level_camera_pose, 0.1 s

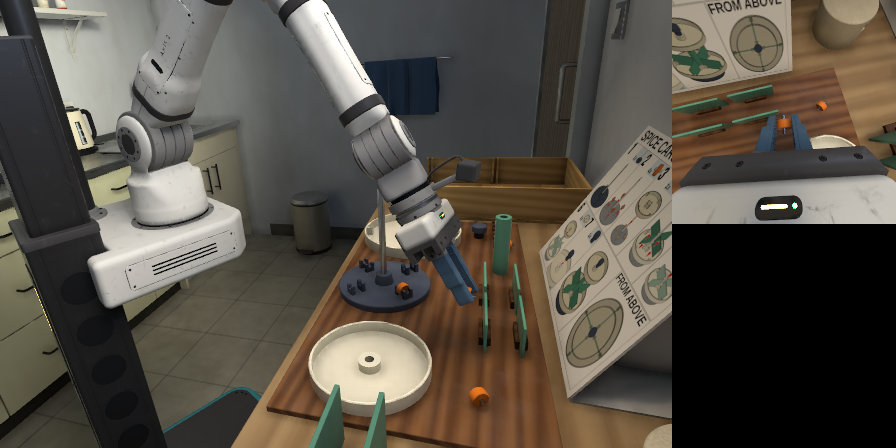R 153 315 500, 44 85 -30, -46 -8 -88, 21. Base. Camera 428, -3 38 93, 100 8 0
R538579375544585470454492412021 B500500500

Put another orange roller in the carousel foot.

R533577381546586480469494405000
